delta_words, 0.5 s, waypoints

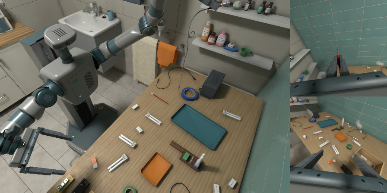R -324 646 244, 76 65 6, 8 1 -100, 128. L 293 261 716, 84 38 -38, -41 0 -91, 11. Base. Camera 884, 0 76 65, 100 0 0

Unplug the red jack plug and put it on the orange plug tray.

R tipaway 0 L left 43 down 77 near 175 tipaway 4 cw 30 tipleft 5 close 11
